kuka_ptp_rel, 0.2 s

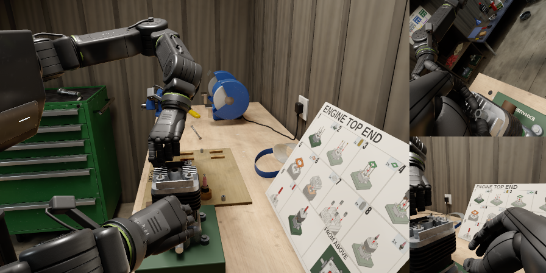R joints 35 55 -47 106 119 -35 -15, 482 -98 175, -18 76 -63, 79 49 36, 11, tips 13 27 105, 18 51 105, 3 51 105, -10 52 102, -23 53 92. L joints 102 44 -111 111 122 -46 -47, 429 62 188, 0 -1 -100, 15 99 -1, 7, tips 15 -25 91, 15 -54 92, 5 -36 62, -9 -34 55, -18 -34 49. Torso joints 812. Base. Camera 625 -479 462, -18 92 -35, 98 18 -4

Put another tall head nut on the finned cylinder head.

L: PTP_REL {A1 1.72, A2 -0.03, A3 0.46, A4 0.51, A5 0.28, A6 -1.29, A7 1.38}
L: GRIP(7.0)
L: SET_little({little_x -0.5, little_y 1.0, little_z 0.7})
